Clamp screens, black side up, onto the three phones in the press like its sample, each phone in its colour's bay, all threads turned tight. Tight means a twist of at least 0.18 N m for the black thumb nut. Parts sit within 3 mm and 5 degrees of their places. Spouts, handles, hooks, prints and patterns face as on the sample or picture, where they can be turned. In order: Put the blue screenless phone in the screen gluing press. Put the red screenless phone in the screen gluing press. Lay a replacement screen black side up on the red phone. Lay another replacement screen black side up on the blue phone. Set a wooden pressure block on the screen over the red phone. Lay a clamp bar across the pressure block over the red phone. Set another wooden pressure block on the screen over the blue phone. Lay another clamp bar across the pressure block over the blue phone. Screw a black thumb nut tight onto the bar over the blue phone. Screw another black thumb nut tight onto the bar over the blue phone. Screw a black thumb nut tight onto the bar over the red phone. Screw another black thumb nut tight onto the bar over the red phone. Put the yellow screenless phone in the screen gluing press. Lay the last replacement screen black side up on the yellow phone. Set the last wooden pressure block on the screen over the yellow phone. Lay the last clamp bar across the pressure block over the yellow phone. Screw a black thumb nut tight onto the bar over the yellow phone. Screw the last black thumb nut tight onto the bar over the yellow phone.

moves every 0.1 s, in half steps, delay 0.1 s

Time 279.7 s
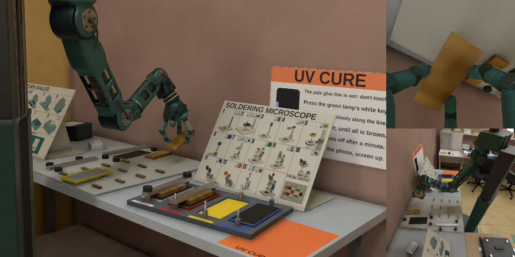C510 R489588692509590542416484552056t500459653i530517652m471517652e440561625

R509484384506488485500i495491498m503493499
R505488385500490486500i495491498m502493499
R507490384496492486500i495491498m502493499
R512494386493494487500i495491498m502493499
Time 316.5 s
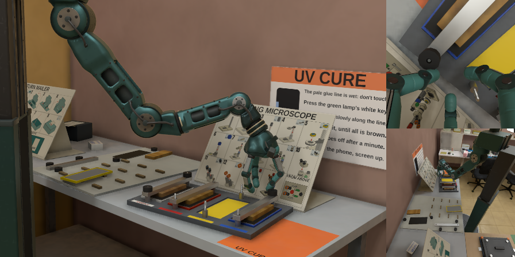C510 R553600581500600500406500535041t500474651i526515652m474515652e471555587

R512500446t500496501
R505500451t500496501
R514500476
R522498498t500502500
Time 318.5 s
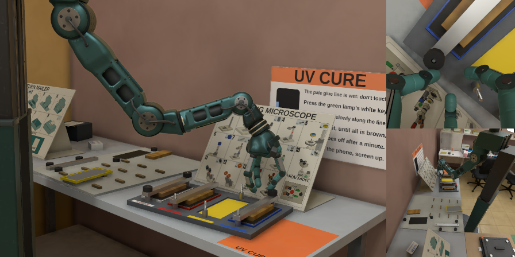C510 R556600580500600500406500535040t500475651i526515652m474515652e474553587

R498500444t500494502
R467502451t500497501
R447502476
R449500514t500503499
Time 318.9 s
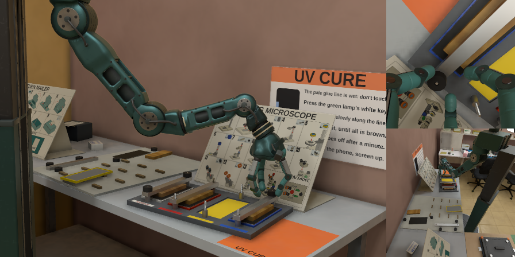C510 R554600572500600500406500535047t500465653i526515652m474515652e473553583

R466500542t500505499
R500500552
R530500553t500503500
R549500525t500499501
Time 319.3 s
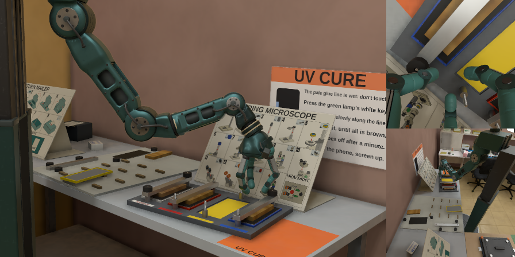C510 R549600578500600500407500535042t500473651i526515652m474515652e468558586

R551502492t500497501
R532502460t500496501
R506500443t500494501
R474500448
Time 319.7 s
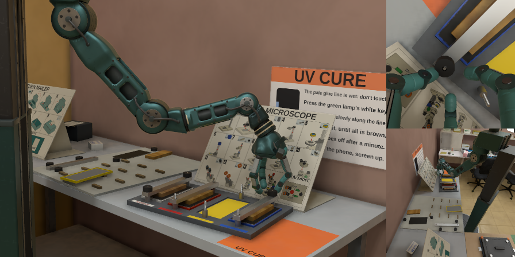C510 R557600576500600500406500534046t500467653i526515652m474515652e475552585

R450502469
R449500508
R460500537t500505499
R492500553t500505499
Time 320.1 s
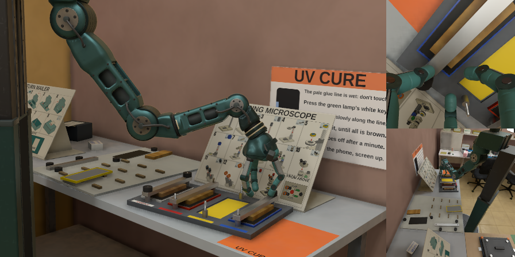C510 R549600573500600500406500535047t500466653i526515652m474515652e469557583

R523502558t500506499
R553500542
R564502515t500500501i498499500m502499500
R551500470t500502500i496498499m503498499
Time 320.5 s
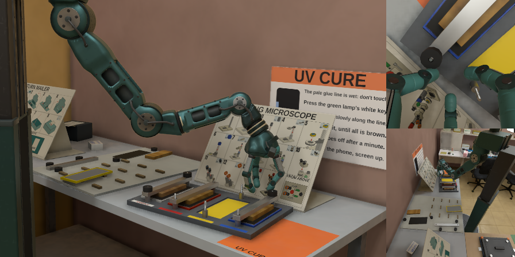C510 R554600582500600500406500535042t500472652i526515652m474515652e471555587

R530500440t500505498i492495497m507496497
R511498451t500501500i499500500m500500501
Rt500498501m499500501
R500500500
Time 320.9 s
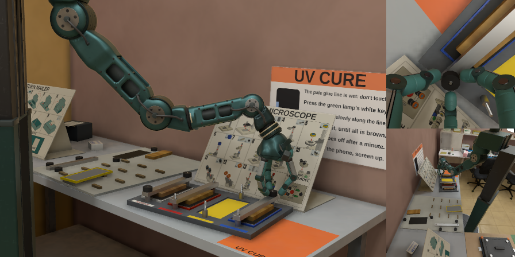C510 R560600573500600500406500535036t500474652i522513652m477513652e478549584

Ri501501501
Rt500503500i498499500m502499500
R500502500500502500500t500506499i493496500m507496500
R500502500500506500500t500506500i491495500m509495500
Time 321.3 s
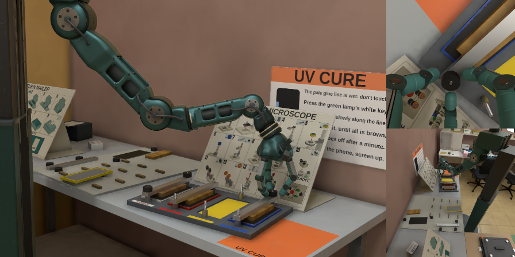C510 R560600574500600500406500535033t500475652i522513652m478513652e478549584

R500502500500506500500t500505500i496498500m504498500
R500502502500512500500t500504500i496498500m504498500
R500502502500544500500t500501499i498499499m502499499
R500502502500580500500t500509496i487493494m513493494
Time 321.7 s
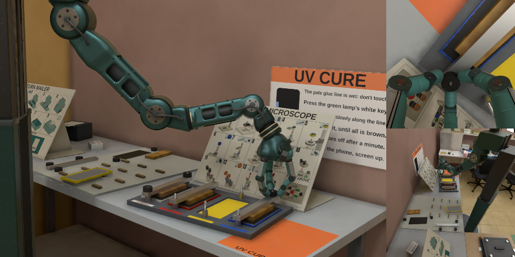C510 R560600573500600500413500549025t500479653i518510653m482510653e479548585

R500502502500598500500t500517491i478487486m523487486
R502502502500600500500t500522488i472484481m528484481
R502500500498590500500t500522488m528484481
R500498500498578500500i472484481
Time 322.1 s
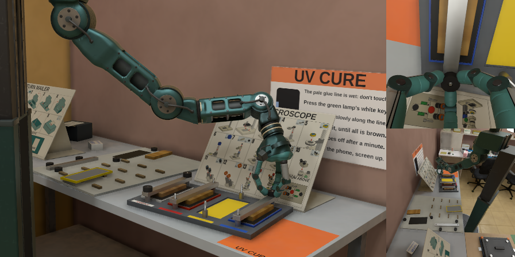C510 R560601574500600501455500590021t500481651i516509652m484509652e485542588

R500498500500566500500t500515493i480488488m520488488
R500498500500538500500t500505498i494496497m506496497
R500498500500510500500t500499500i501500500m499500500
R500498500500496500500t500499500i501501500m499501500
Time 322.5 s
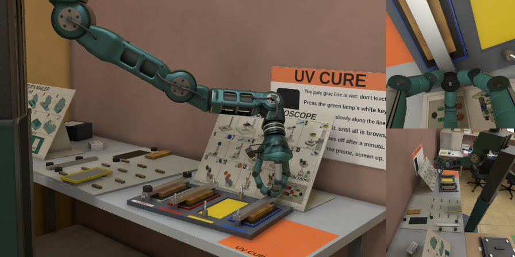C510 R560601574500600500491500600023t500480652i517510652m483510652e493530589

R500500500500494500500t500498500i501501500m499501500
R500500500500494500500t500498500i502501500m499501500
R500500500500486500500t500497499m498501499
R500500500500456500500t500498500
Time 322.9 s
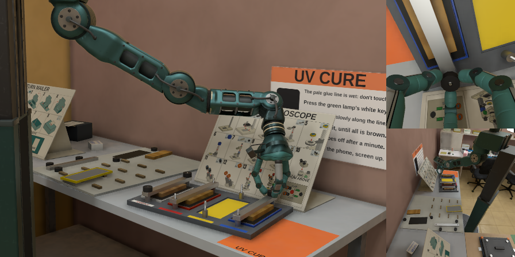C510 R560600574500600500486500599027t500477652i519511652m481511652e493531589

R500502500500428500500i502501500m497502500
R498500500500408500500i502501500
R498500500500398500500t500499501i499500500m499500501
R498500498500394500500t500503501i496498501m503498501
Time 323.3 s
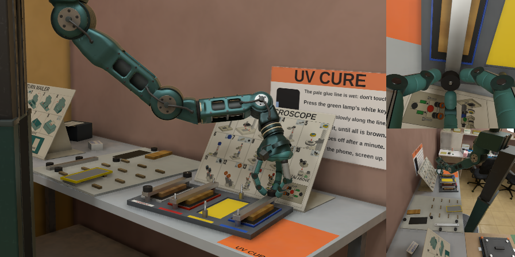C510 R560600574500600500438500579032t500476652i521512652m479512652e485542588

R500500498500394500500t500504500i496498500
R502500498500424498500t500505500i501500500m504497500
R507500491498468496500t500503499i496498498
R509500489498526498500t500511496i487493495m508495496
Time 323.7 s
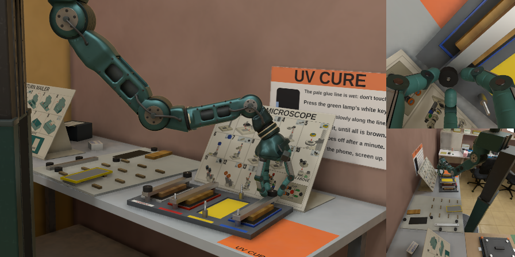C510 R559601575500600501404499529031t500474654i522513654m483510653e477550584

R509500487498576500500t500519491i476486487m518490489
R507500489498604500500t500527486i467481479m526485482
R503500492498612500500
R501496494496604500500i473485482
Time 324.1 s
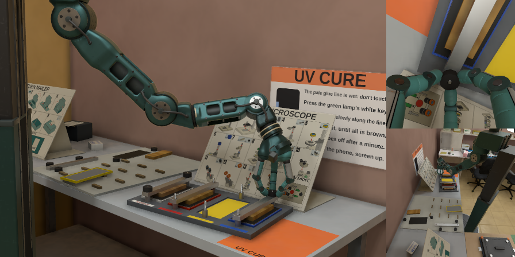C510 R560601575500600501432499573021t500478652i517510652m487507650e481546586

R499496494496590500500
R499498494498580500500t500520490i477487486m520488487
R497496492498554500500t500509496i490494495m509495495
R495496492498522500500t500499500i499500500m499500500
